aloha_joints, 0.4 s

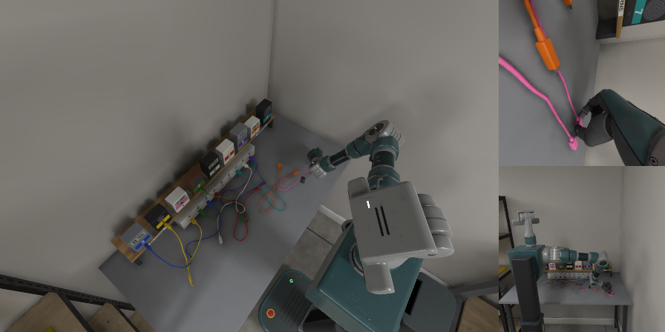R joints 63 75 -122 93 7 -65 86, 351 -584 13, -27 -64 -72, 91 -41 2, 4, tips 15 35 123, 16 63 125, 7 45 63, -10 42 56, -22 42 51. Torso joints 812. Base. Camera 174 254 1119, 34 -43 -83, -79 -62 0
[1.093, 1.311, -2.131, 1.624, 0.123, -1.136, 1.501, 0.04, 0.015, 0.035, 0.123, 0.016, 0.063, 0.125, 0.007, 0.045, 0.063, -0.010, 0.042, 0.056, -0.022, 0.042, 0.051, 0.812, 0.000, 0.000, 0.000]

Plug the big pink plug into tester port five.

[1.140, 1.405, -2.107, 1.736, 0.084, -1.141, 1.406, 0.00, 0.016, 0.047, 0.119, 0.018, 0.047, 0.120, 0.007, 0.045, 0.063, -0.011, 0.042, 0.056, -0.022, 0.042, 0.051, 0.812, 0.000, 0.000, 0.000]
